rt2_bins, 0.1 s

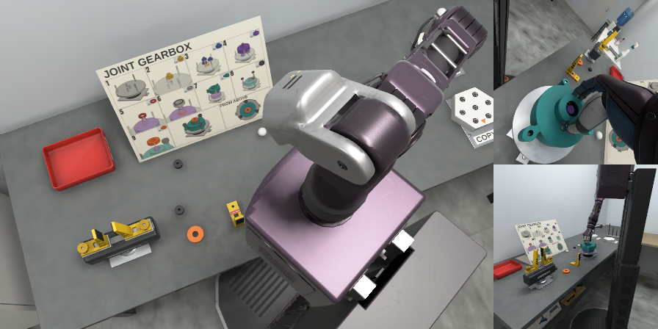R 159 -201 118, -1 0 -100, 41 91 0, 45, tips 12 7 104, 20 65 105, 4 65 105, -9 36 47, -18 35 43. Base. Camera 25 157 1207, 22 -23 -95, -73 -69 0

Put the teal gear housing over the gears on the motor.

0 128 127 128 128 128 128 159 128 128 128 128 128 128 128 128 128 128 128 128 128 128 128 128 128 128
